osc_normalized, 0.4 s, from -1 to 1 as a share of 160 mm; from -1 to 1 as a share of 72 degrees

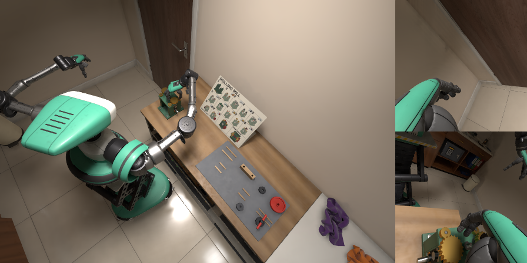R 533 -86 193, 0 1 -100, -53 85 1, 58, tips 15 10 125, 24 83 125, 6 83 125, -10 40 66, -21 39 59. L 384 485 258, 18 11 -98, -85 -48 -21, 96, tips 15 12 123, 21 -106 124, 4 -106 125, -13 -107 122, -28 -104 102. Base. Camera -92 -537 1187, 43 17 -88, 50 -86 7

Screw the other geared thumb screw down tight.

[-0.009, 0.006, -0.007, -0.002, 0.001, 0.085, -0.22, 0.000, 0.000, 0.000, 0.000, 0.000, 0.000, 0.000, 0.000, 0.000, 0.000, 0.000, 0.000, 0.000, 0.000, 0.000, 0.000, 0.000, 0.000, 0.000, 0.000, 0.000, -1.00, 0.000, 0.000, 0.000, 0.000, 0.000, 0.000, 0.000, 0.000, 0.000, 0.000, 0.000, 0.000, 0.000, 0.000, 0.000, 0.000, 0.000, 0.000]
